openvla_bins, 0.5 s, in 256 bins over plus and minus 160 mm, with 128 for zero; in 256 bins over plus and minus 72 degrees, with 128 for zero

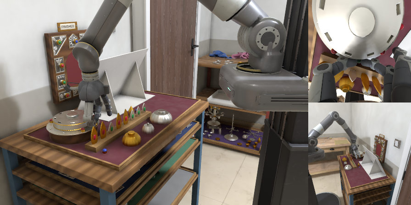R -229 75 1041, 1 92 39, 12 -39 91, 8, tips 0 -18 158, 30 99 175, 0 13 160, -30 96 176. Base. Camera 486, 0 -94 -34

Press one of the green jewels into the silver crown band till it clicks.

128 133 129 128 128 128 0 128 128 128 128 128 128 128 128 128 128 128 128 128 128 128
